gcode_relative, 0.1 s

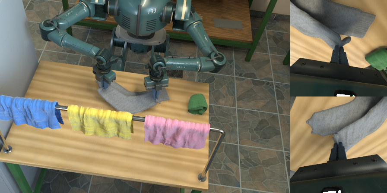R 419 -123 887, 0 0 -100, 54 84 0, 4. L 439 135 885, 15 6 -99, -38 93 0, 4. Base. Camera 1476 117 2210, -61 -2 -79, -12 99 7

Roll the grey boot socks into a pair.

T1 G91 G1 X-4.7 Y0.4 Z-2.6 A0.0 B0.0 C0.0 S5.2
T2 G91 G1 X-5.6 Y0.4 Z-2.9 A0.0 B0.0 C0.0 S5.8
